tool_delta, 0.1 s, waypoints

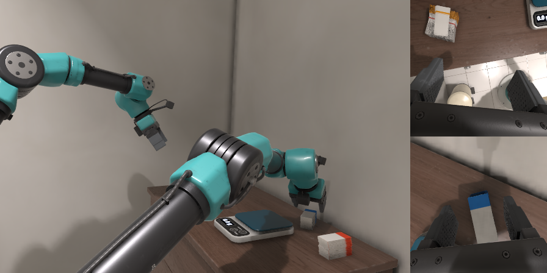R 335 328 992, 34 76 56, 85 1 -53, 68. L -148 183 1145, 56 83 3, 7 -1 -100, 94. Camera 1353, 1 13 99, 100 -4 0

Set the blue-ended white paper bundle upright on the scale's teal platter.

R479501526498500502500 L500500500
